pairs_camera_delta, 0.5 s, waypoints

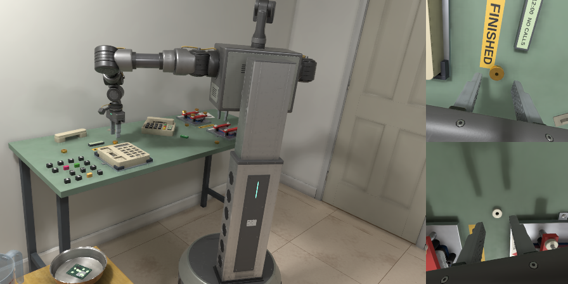R 59 -151 2253, -11 93 35, 83 28 -48, 38. L -493 -42 1800, -10 93 35, -66 -33 68, 46. Base. Camera 692, 10 -93 -35

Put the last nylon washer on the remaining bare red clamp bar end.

R: position x=-3 y=+37 z=+14 rotation rx=-0.1 ry=+0.0 rz=-0.1 | L: position x=+0 y=+0 z=+0 rotation rx=+0.0 ry=+0.0 rz=+0.1 | base forward=+0 left=+0 turn_left=+0.0
